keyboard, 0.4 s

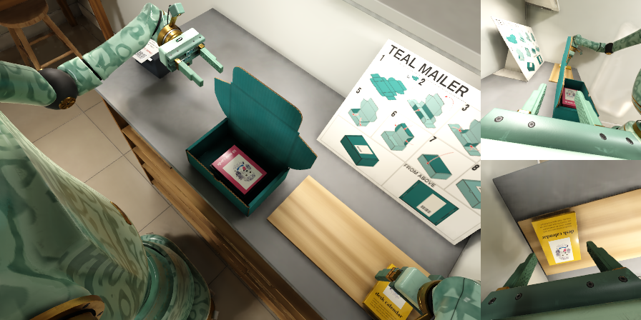R 362 621 29, 12 98 13, -70 0 71, 96. L -55 503 512, 71 14 -69, -69 0 -72, 55. Base. Camera 675, 4 88 48, 100 -4 0

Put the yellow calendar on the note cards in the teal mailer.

R> f28
